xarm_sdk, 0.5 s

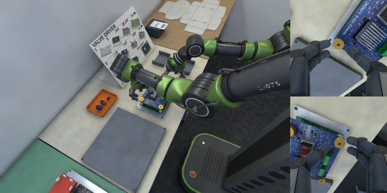R 458 -77 68, 0 1 -100, -89 -47 -1, 31, tips 0 -25 146, 12 24 146, -12 24 147. L 561 87 69, 4 -1 -100, -87 -50 -3, 31, tips 0 24 146, 12 -24 146, -12 -24 146. Base. Camera 283 507 766, 30 -50 -81, -88 -46 -5
right.set_servo_cartesian([457.5, -77.2, 68.1, -179.6, 0.4, -62.3])
right.set_gripper_position(212)
right.move_thumb(0.0, -24.7, 145.8)
right.move_index(11.5, 23.7, 146.0)
right.move_middle(-11.5, 24.0, 146.8)
left.set_servo_cartesian([561.4, 87.4, 68.8, -178.1, -1.9, -60.2])
left.set_gripper_position(211)
left.move_thumb(0.0, 24.3, 145.8)
left.move_index(11.5, -24.0, 146.5)
left.move_middle(-11.5, -24.3, 146.3)
base.move(0.0, 0.0, 0.0)

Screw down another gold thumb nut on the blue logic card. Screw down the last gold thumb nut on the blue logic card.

right.set_servo_cartesian([488.2, -143.4, 143.4, -179.9, 0.4, -66.7])
right.move_thumb(0.0, -24.6, 145.9)
right.move_index(11.5, 23.5, 146.1)
right.move_middle(-11.5, 24.3, 146.0)
left.set_servo_cartesian([519.3, 169.0, 128.7, -174.3, -10.5, -34.6])
left.set_gripper_position(210)
left.move_thumb(0.0, 24.2, 145.8)
left.move_index(11.5, -24.0, 146.3)
left.move_middle(-11.5, -24.3, 146.4)
base.move(-0.1, 0.2, 0.0)
